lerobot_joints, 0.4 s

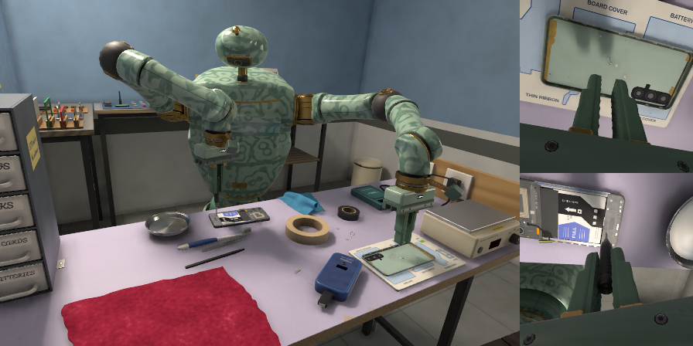R joints 141 20 -118 106 -89 81 -167, 507 -70 94, 1 -1 -100, 63 -78 2, 11. L joints 126 39 -122 62 -96 88 16, 687 361 53, 8 2 -100, 40 -92 1, 12. Torso joints 139. Base. Camera 1282 -34 419, -94 9 -34, 8 100 5
{"right_j1.pos": 140.6, "right_j2.pos": 19.7, "right_j3.pos": -117.8, "right_j4.pos": 106.2, "right_j5.pos": -88.7, "right_j6.pos": 81.3, "right_j7.pos": -167.5, "right_grip.pos": 10, "left_j1.pos": 125.8, "left_j2.pos": 38.6, "left_j3.pos": -121.8, "left_j4.pos": 62.2, "left_j5.pos": -96.4, "left_j6.pos": 87.9, "left_j7.pos": 15.8, "left_grip.pos": 11, "t1.pos": 138.6, "forward.pos": 0.0, "left.pos": 0.0, "turn_left.pos": 0.0}

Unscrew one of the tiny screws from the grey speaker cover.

{"right_j1.pos": 141.0, "right_j2.pos": 19.8, "right_j3.pos": -117.7, "right_j4.pos": 106.2, "right_j5.pos": -88.5, "right_j6.pos": 81.7, "right_j7.pos": -167.4, "right_grip.pos": 0, "left_j1.pos": 125.8, "left_j2.pos": 38.6, "left_j3.pos": -121.8, "left_j4.pos": 62.2, "left_j5.pos": -96.5, "left_j6.pos": 87.9, "left_j7.pos": 15.8, "left_grip.pos": 11, "t1.pos": 138.5, "forward.pos": 0.0, "left.pos": -0.1, "turn_left.pos": 0.0}
